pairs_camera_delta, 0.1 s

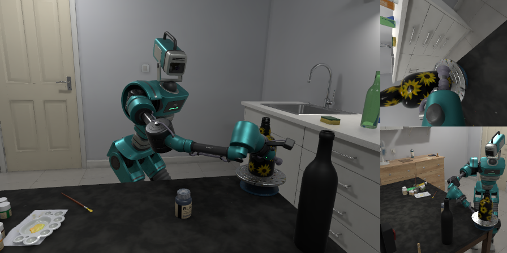R 286 114 774, 71 49 50, -13 79 -60, 40. Camera 1185, 3 -97 -23

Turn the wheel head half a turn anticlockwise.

position x=-12 y=-23 z=-22 rotation rx=+0.0 ry=-0.2 rz=-0.1
